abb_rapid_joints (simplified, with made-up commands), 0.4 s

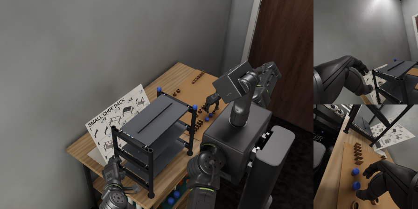R joints 59 87 -101 84 146 -40 -98, 370 -474 65, 0 -1 -100, 57 82 -1, 40, tips 13 13 105, 20 66 105, 5 65 105, -8 34 56, -18 33 50. L joints 120 124 -98 119 145 -62 -23, 321 373 437, 21 -72 -67, -81 26 -53, 31, tips 8 -18 104, 18 -61 105, 4 -62 105, -8 -34 56, -18 -33 50. Torso joints 803. Base. Camera -217 886 1407, 44 -60 -67, -80 -59 0
T_ROB_R: MoveAbsJ [59.2,86.5,-101.0,83.5,145.9,-40.2,-98.3], v10, fine, tool0;
T_ROB_R: g_MoveTo 39.8;
T_ROB_R: Set_thumb [12.7,13.1,104.5];
T_ROB_R: Set_index [19.8,65.7,105.4];
T_ROB_R: Set_middle [5.2,65.3,105.0];
T_ROB_R: Set_ring [-8.1,33.7,55.5];
T_ROB_R: Set_little [-18.0,33.1,49.7];
T_ROB_L: MoveAbsJ [119.6,123.6,-97.7,119.2,145.1,-62.4,-23.1], v10, fine, tool0;
T_ROB_L: g_MoveTo 30.9;
T_ROB_L: Set_thumb [7.8,-18.0,103.9];
T_ROB_L: Set_index [17.8,-61.3,105.1];
T_ROB_L: Set_middle [3.5,-61.6,104.8];
T_ROB_L: Set_ring [-7.9,-33.5,55.6];
T_ROB_L: Set_little [-17.6,-32.8,49.9];
Set_torso [803.0];
Set_base [0.0,0.0,0.0];

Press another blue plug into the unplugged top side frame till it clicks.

T_ROB_R: MoveAbsJ [55.6,83.2,-101.4,79.3,152.3,-39.0,-104.2], v60, fine, tool0;
T_ROB_R: g_MoveTo 39.6;
T_ROB_R: Set_thumb [12.8,13.2,104.3];
T_ROB_R: Set_index [19.6,65.2,105.4];
T_ROB_R: Set_middle [5.2,65.4,105.0];
T_ROB_R: Set_ring [-8.2,33.6,55.5];
T_ROB_R: Set_little [-17.7,33.2,49.0];
T_ROB_L: g_MoveTo 30.6;
T_ROB_L: Set_thumb [7.9,-17.5,104.1];
T_ROB_L: Set_index [17.6,-62.0,104.9];
T_ROB_L: Set_middle [3.5,-61.5,104.9];
T_ROB_L: Set_ring [-8.0,-33.6,55.0];
T_ROB_L: Set_little [-17.5,-32.8,49.8];
Set_base [0.0,-0.1,0.0];
